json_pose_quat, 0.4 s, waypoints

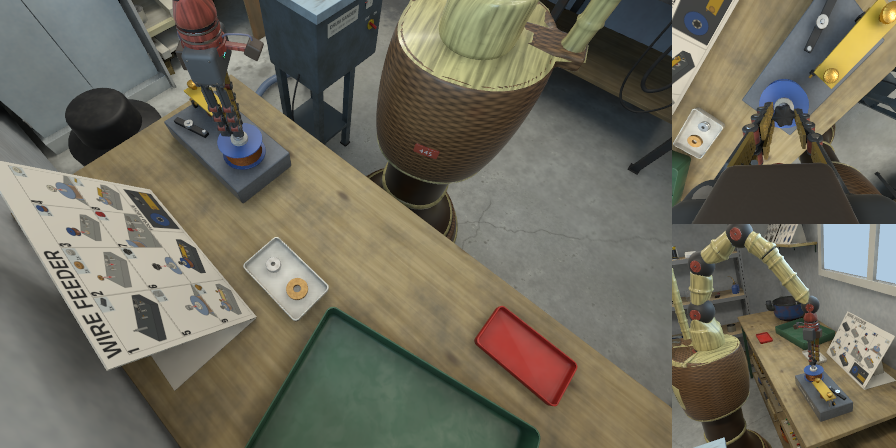R 398 -391 932, 1 0 -100, -92 -40 0, 33. Camera 748 3 1438, -40 -17 -90, -43 90 2
{"arm": {"position": [0.398, -0.391, 0.932], "rotation": [0.000, -0.837, 0.547, -0.004], "gripper": 0.033}}

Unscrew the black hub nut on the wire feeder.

{"arm": {"rotation": [-0.003, -0.995, 0.097, -0.004], "gripper": 0.024}}
